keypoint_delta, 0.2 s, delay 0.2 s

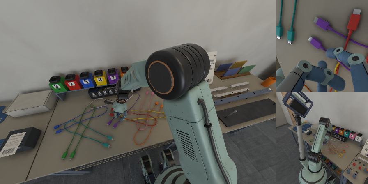R -138 593 280, -24 91 -33, 54 41 74, 26, tips 0 28 102, 15 9 147, -15 9 147. Base. Camera 644, 0 75 66, 100 0 0

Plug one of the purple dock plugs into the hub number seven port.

R494507490501501501507502508t500500500i500500500m499500500 B500500500
